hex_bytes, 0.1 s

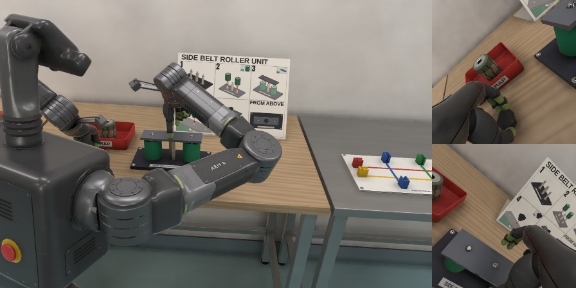R -110 518 1004, 0 100 1, 5 -1 100, 75, tips 15 2 125, 24 92 126, 7 92 126, -10 41 66, -21 39 60. L -365 612 973, 0 100 0, -9 0 -100, 27, tips 15 -26 124, 24 -68 125, 6 -69 125, -10 -42 57, -22 -41 51. Base. Camera 643, 2 49 87, 100 -5 0

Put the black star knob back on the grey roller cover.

7277C078C7ED87E8700008007EC7FA80080080080081B8008008008008008008007FD8017157FD804747DEE800800800800800800800800800800800800800800800800800800
